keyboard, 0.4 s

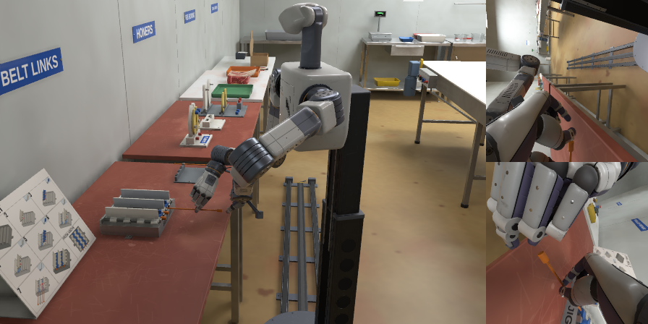R -170 796 1592, -50 86 5, -9 0 -100, 0, tips 15 39 125, 16 55 126, 7 44 69, -10 41 61, -22 40 55. L -43 798 1588, -56 73 39, -56 0 -83, 5, tips 15 -32 124, 15 -61 125, 6 -43 74, -10 -40 66, -21 -39 59. Base. Camera 848, 0 36 93, 100 0 0

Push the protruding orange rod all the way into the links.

R> a5 w1 L> a20 w2
